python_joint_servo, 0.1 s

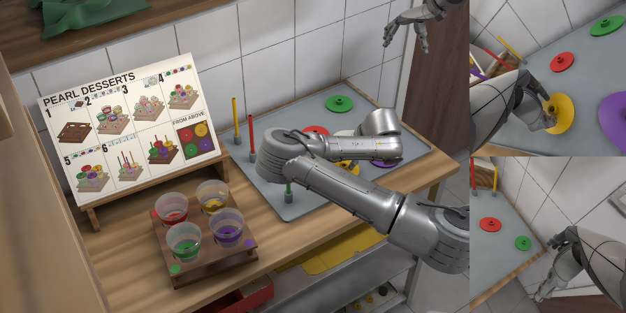R joints 74 68 -41 86 -97 80 -167, 675 -273 246, 0 0 -100, 94 34 0, 104, tips 9 -10 133, 25 112 135, 6 113 135, -11 113 131. L joints 90 44 -94 130 53 -93 129, 566 61 38, 0 0 -100, -94 -35 0, 22, tips 14 -24 134, 17 -77 135, 7 -47 80, -11 -44 71. Torso joints 576. Base. Camera -228 864 1112, 64 -36 -68, -55 -83 -8
right.servo_j([1.286, 1.192, -0.713, 1.500, -1.690, 1.395, -2.914])
right.gripper.move(0.104)
right.move_thumb(0.009, -0.010, 0.133)
right.move_index(0.025, 0.112, 0.135)
right.move_middle(0.006, 0.113, 0.135)
right.move_ring(-0.011, 0.113, 0.131)
left.servo_j([1.577, 0.770, -1.641, 2.275, 0.932, -1.626, 2.260])
left.gripper.move(0.022)
left.move_thumb(0.014, -0.024, 0.134)
left.move_index(0.017, -0.077, 0.135)
left.move_middle(0.007, -0.047, 0.080)
left.move_ring(-0.011, -0.044, 0.071)
torso.move(0.576)
base.move(0.000, 0.000, 0.000)

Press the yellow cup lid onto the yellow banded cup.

left.servo_j([1.563, 0.764, -1.651, 2.271, 0.911, -1.624, 2.265])
left.move_index(0.016, -0.077, 0.135)
left.move_middle(0.007, -0.047, 0.081)
